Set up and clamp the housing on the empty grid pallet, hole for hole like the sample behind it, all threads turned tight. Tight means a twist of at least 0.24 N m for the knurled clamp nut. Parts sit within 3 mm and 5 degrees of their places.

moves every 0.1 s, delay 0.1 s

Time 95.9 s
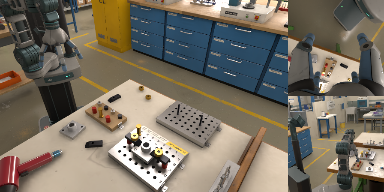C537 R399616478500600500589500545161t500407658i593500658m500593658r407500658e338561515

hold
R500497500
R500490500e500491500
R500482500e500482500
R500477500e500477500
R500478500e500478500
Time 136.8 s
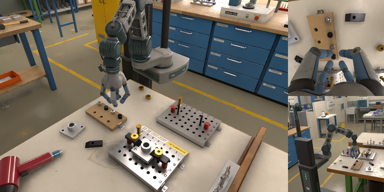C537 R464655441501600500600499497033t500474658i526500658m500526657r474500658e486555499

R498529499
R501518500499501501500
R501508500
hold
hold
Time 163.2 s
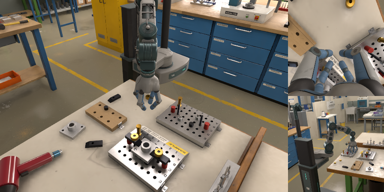C537 R499650435500600500585500447033t500474657i526500657m500526658r474500657e501551500

R443500518500500500500
R443501518e475502511
R443502518e474503508
R443505518
R449512515
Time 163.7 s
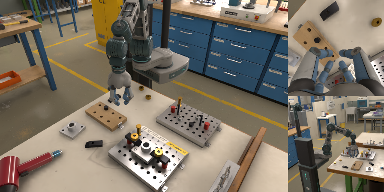C537 R468651445500600500585500447033t500474657i526500657m500526658r474500657e488552505

R458520513
R475526507
R491529503
R501524500
R501516499
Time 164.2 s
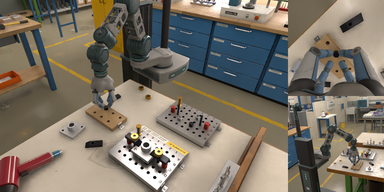C537 R453663449500600500585500447033t500474657i526500657m500526658r474500657e481556500

R501507500
hold
hold
R500500500
Rt500506500i494500500m500494500r506500500
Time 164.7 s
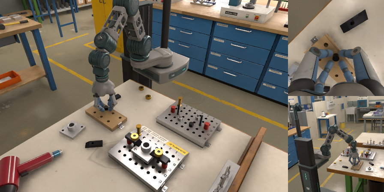C537 R453666449500600500585500447033t500474657i526500657m500526658r474500657e480556499

Rt500502499i497500499m500496499r503500499
R500500500t500509496i486500494m500485494r514500494
Rt500505500i495500500m500495500r504500500
Rt500502501i498500501
Rt500500499i497500499m500497499r503500499
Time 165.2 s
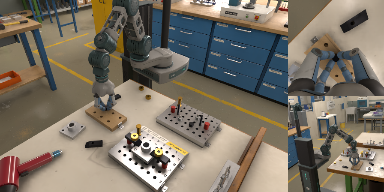C537 R453666449500600500585500447020t500480657i520500657m500519657r481500657e480556499

Rt500509494i484500490m500483490r517500490
Rt500517490i473500482m500472481r528500482
R501499500t500517490i472500481m500472481r528500481
R501492500i473500483r527500482
R501484500m500474482
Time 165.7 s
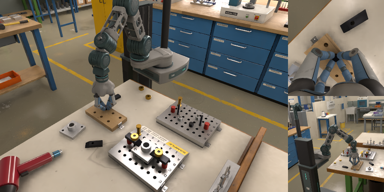C537 R453665449500600500585500447015t500482655i517500655m500516655r483500655e481556500

R500475500
R502468500
R512460499
R525456497
R541463496
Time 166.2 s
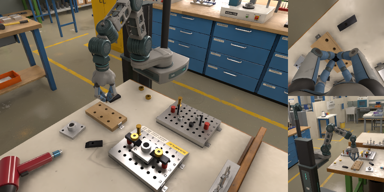C537 R458647448500600500584500447015t500482654i517500655m500516655r483500655e488552508

R552475495
R559486494e520496509
R561493493e518498506
R561498494
R561500494
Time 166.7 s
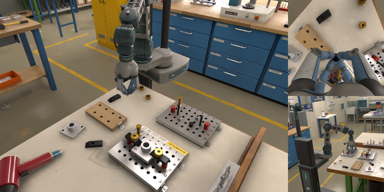C537 R488639446499600500584500446015t500482654i517500655m500516655r483500655e499550513

R561500494
R560500494t500515492
R561500494
R561500494
R560501494
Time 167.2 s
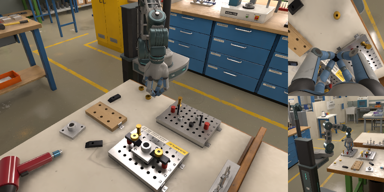C537 R521639443499600500584501446015t500482655i517500655m500516655r483500655e509549509

R560504494
R559509494
R556515494
R544526495
R529535497
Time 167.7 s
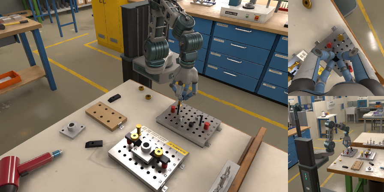C537 R550646440499600500585501447015t500482655i517500655m500516655r483500655e523550499

R514534499
R504527500
R499518500
R498511500
R499506500
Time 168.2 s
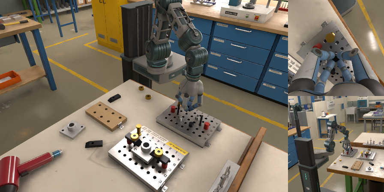C537 R554659440500600500585500447015t500482655i517500655m500516655r483500655e527552492

hold
hold
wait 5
R499499501499500499500
hold
R500500500498500499500
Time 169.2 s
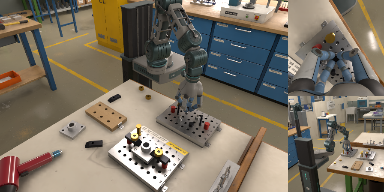C537 R554660440501600499585499447015t500482655i517500655m500516655r483500655e527552492

R501501500
R500503500
R499504500
R499505500
R500504500
